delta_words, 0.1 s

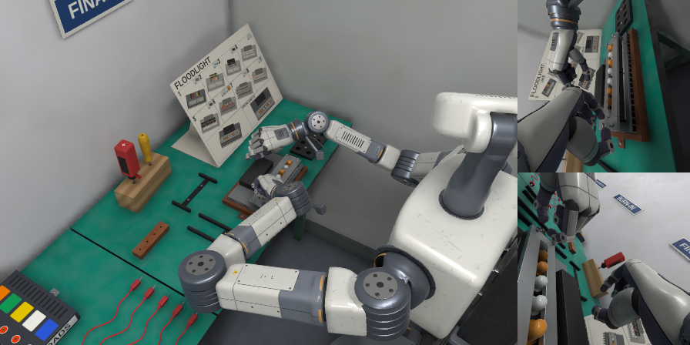R -15 967 995, -68 73 8, -64 -53 -55, 15, tips 15 26 124, 15 68 125, 6 44 74, -10 40 66, -21 39 59. L 9 1001 843, -50 86 13, -2 14 -99, 7, tips 18 -31 107, 18 -63 108, 6 -44 74, -10 -39 64, -22 -39 59. Base. Camera 1068, 0 72 69, 100 0 0

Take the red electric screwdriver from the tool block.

R right 0 close 1t500500500i500500500m500500500l500500500 L up 29 tipaway 0 open 1t500500500i500500500m500500500r500499501l500500500
